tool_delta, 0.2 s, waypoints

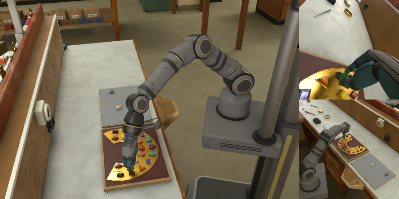R -82 762 699, 0 100 0, -36 0 -93, 6, tips 13 26 105, 13 53 106, 5 37 55. Base. Camera 808, -1 57 82, 100 3 0

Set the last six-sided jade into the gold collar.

R503508504499500498494t501508498i501492498m500500500 B500500500
